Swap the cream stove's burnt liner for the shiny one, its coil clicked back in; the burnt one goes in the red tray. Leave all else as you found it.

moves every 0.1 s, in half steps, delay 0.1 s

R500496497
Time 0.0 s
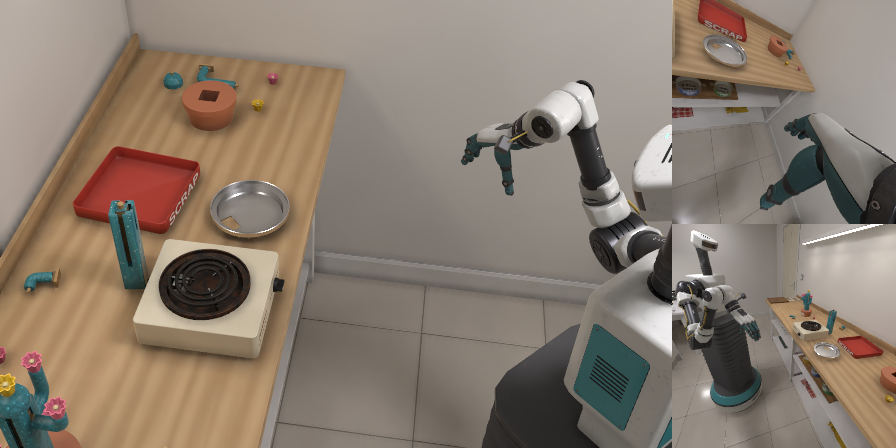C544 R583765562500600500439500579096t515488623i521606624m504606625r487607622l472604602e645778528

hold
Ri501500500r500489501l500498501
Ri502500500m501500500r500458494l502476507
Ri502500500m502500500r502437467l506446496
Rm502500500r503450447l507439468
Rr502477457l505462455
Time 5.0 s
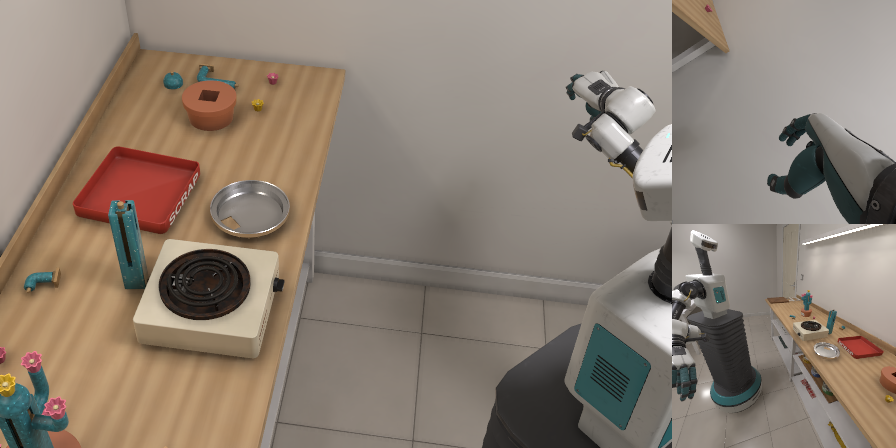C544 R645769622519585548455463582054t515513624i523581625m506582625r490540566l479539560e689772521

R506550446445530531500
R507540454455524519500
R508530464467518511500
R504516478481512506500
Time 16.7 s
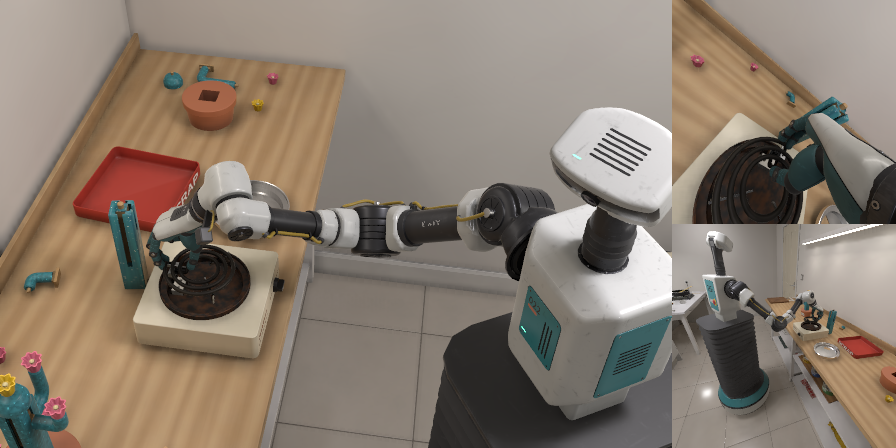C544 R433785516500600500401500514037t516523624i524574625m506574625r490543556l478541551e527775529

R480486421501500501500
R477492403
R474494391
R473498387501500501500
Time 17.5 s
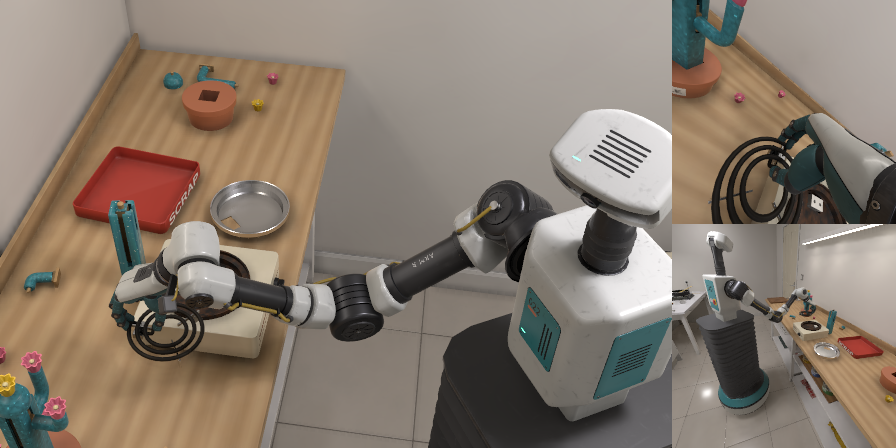C544 R422787479499600501401498515037t516523624i524574625m506574625r490543556l478541551e516779486

R486558440
R492548459
R494534470
R498518483
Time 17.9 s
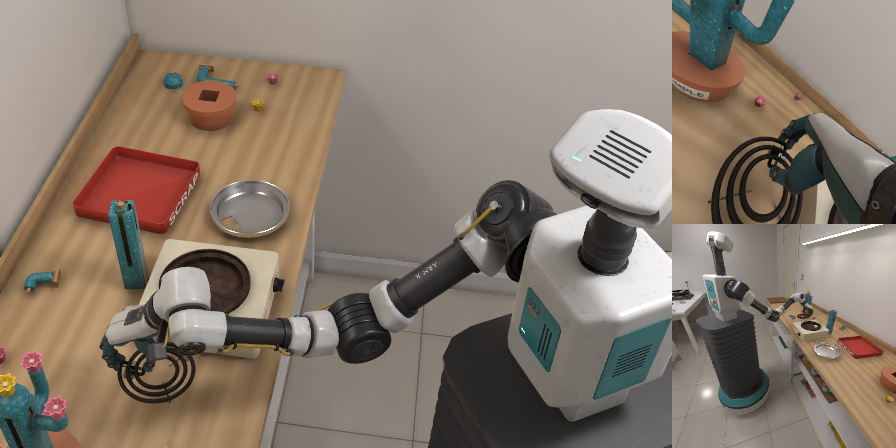C544 R419799468498600502401498514037t517523624i524574625m506574625r490543556l478541551e518780475

R501508489
hold
R503498497
hold
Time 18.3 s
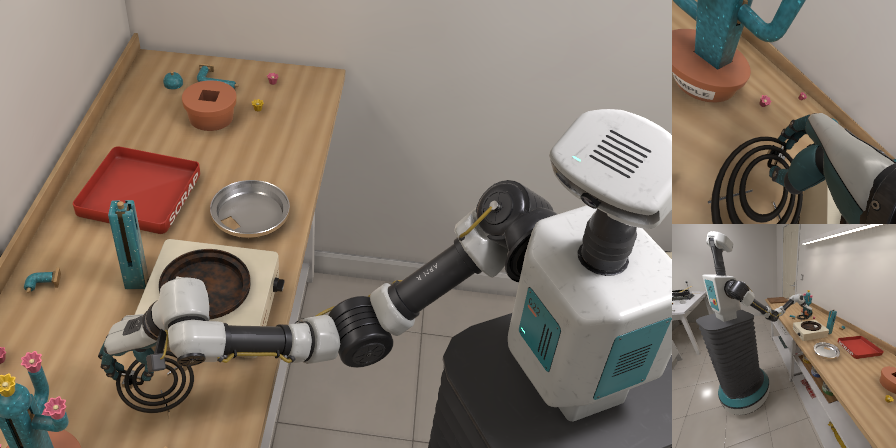C544 R419801466498600502401498515037t517523624i524574625m506574625r490543556l478541551e518780473

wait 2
R501500499t504548476m499475490
R501506499497498500500
R501516499497496500500
R503522500497494500500
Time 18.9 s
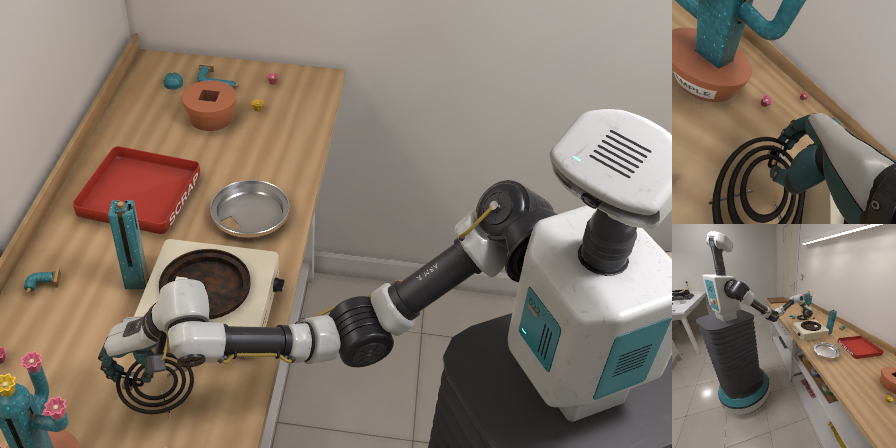C544 R419803465498600501401498514037t515523624i524574625m505574625r490543556l478541551e519781474

R504526499
R504522499
R503512497
R503502497
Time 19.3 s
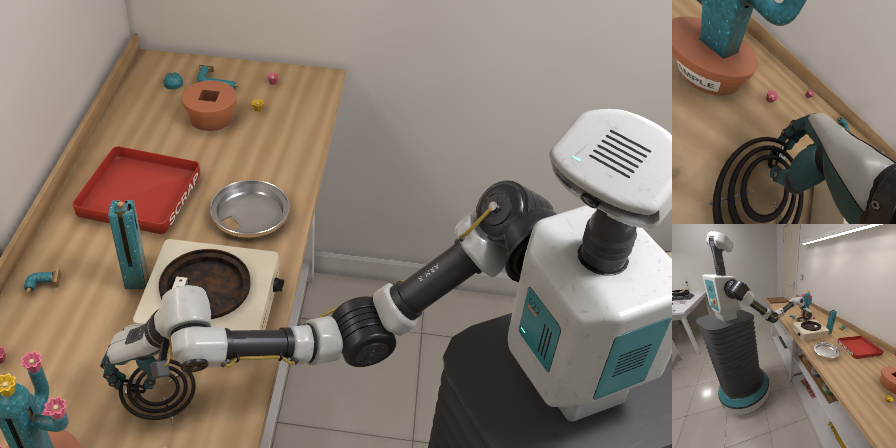C544 R419808466498600500401498512037t515523624i524574625m505575625r490543556l478541551e520782475

hold
R503496500
hold
hold
hold
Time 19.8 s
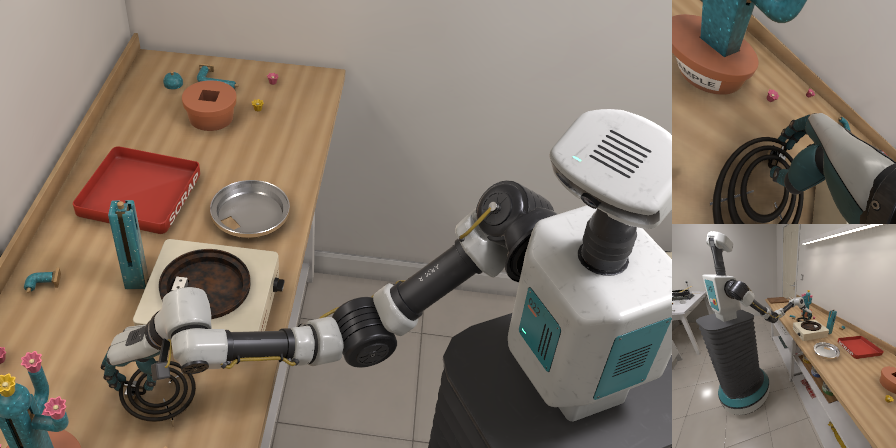C544 R419809466498600500401498512037t515523624i524574625m505575625r490543556l478541551e520783475

Rt503538485i497479495m500480493
Rt501514497i499493499m500493498
R503492497t500499500i500501500m500501500
R503490497t500497500i501503500m500503500
R503488497t500496499i500505500m500505500
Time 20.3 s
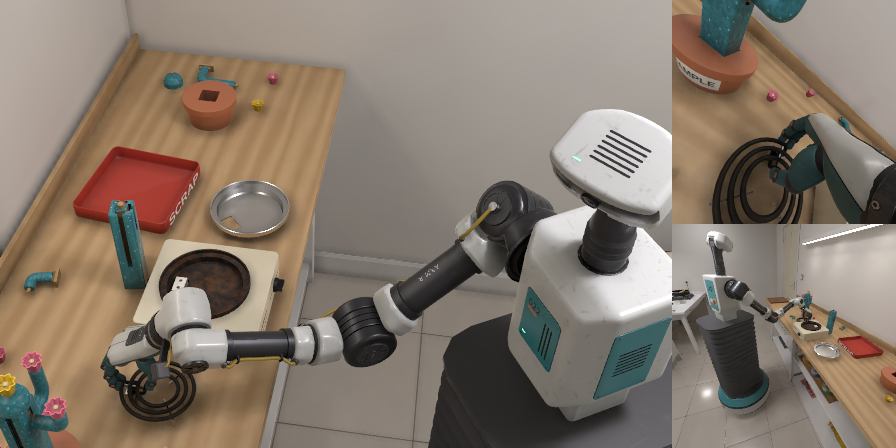C544 R419809466498600500401498512039t515521625i524575625m505575625r490543556l478541551e520783475

R503488500t500485499i500513500m500514500r500498503l500499504
R503484500t500488500i500510500m501511500r500497504l500499503
R501478501t500493500i500503500m501503500r500498506l501498506
R503468506500498500500t500501500i500497500m501496500l501500503
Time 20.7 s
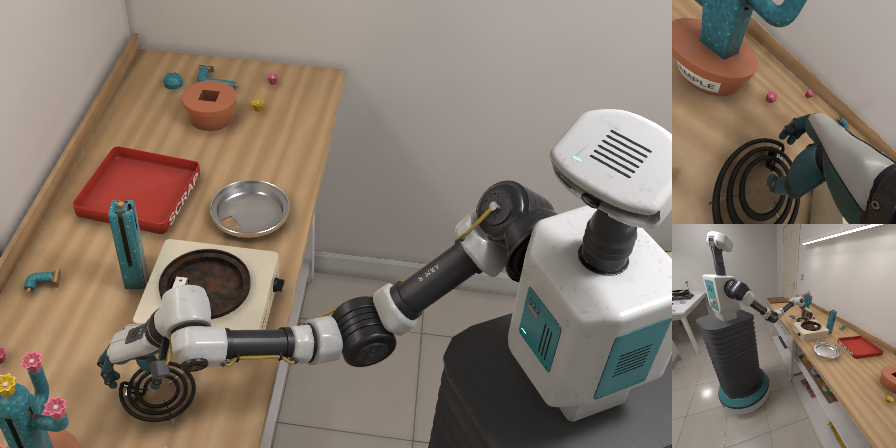C544 R419807466498600500401498512063t515509624i524587626m506587625r490541559l478540554e520782475

R503460519500494497500l500500503
R505458541500486494500m500498500r500500502l500500502
R507458564500480494500r500500502
R511460587500472492500r500500502
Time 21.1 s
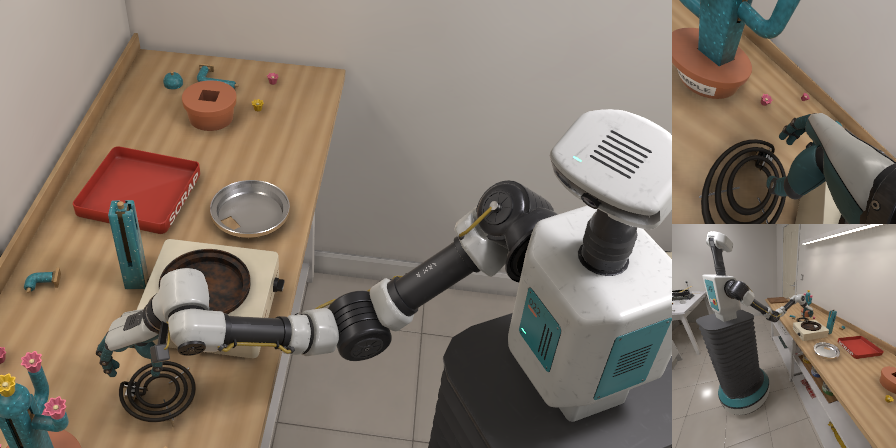C544 R419801469500600500400500507059t515510624i524584626m507584625r490540563l478540557e518780478

R513460601501468489500r500500502l501500501
R514462606501466489500
R516464604502466490500
R518468594502468490500
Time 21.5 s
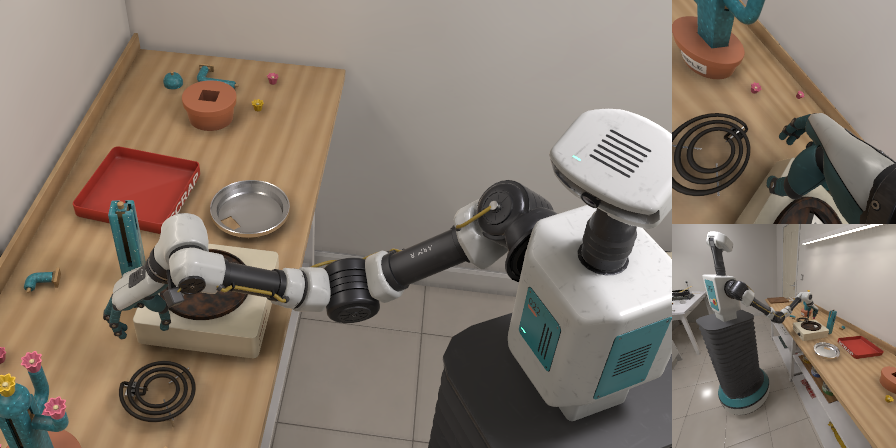C544 R421794488506600501401506487059t515510624i524584626m506584625r490540565l479540559e514777497

R516474580503472492500
R512480562502480493500
R510486544502486496500
R507488526500492497500
